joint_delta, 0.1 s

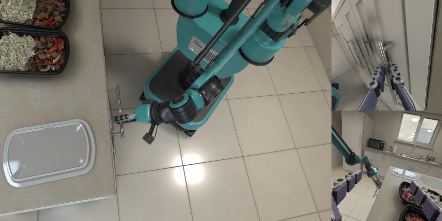R joints 51 19 131 86 106 89, 473 -335 300, 58 81 -7, 81 -58 -1, 116. L joints -10 41 142 38 62 40, 650 -71 30, 37 -62 -70, 50 -50 71, 10. Torso joints 15. Camera 832 99 800, -38 -8 -92, -57 80 17

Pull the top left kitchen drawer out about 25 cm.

L540455548514526466490
